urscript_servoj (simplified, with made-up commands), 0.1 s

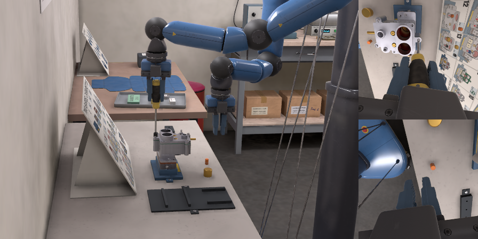R joints -25 -2 105 0 -103 -45, 388 -72 132, 0 -1 -100, 94 -33 0, 14. L joints -32 50 47 0 -98 94, 608 -116 264, 0 0 -100, 88 -47 0, 29. Torso joints 840. Base. Camera 1352 1521 746, -43 -85 -30, -89 45 2
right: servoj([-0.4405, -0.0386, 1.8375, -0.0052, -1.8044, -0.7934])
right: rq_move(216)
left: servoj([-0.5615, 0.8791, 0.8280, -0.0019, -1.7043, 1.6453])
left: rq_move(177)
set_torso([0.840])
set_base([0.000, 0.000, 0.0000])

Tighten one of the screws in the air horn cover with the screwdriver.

left: servoj([-0.5615, 0.8816, 0.8210, -0.0019, -1.7010, 1.8834])
left: rq_move(255)
set_base([0.000, 0.000, -0.0001])
